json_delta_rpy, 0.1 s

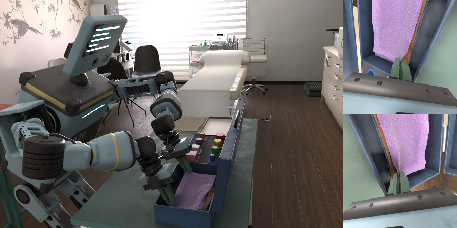R 560 -221 63, 43 -1 -90, 90 -1 43, 6. L 563 -7 64, 43 -1 -90, -90 1 -43, 4. Base. Camera 840 -1014 654, -29 90 -32, 95 29 -7

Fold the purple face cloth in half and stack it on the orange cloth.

{"right": {"position": {"x": -0.9, "y": -0.3, "z": -1.1}, "grip": 0.07}, "left": {"position": {"x": -1.0, "y": 0.2, "z": -1.3}, "grip": 0.03}}
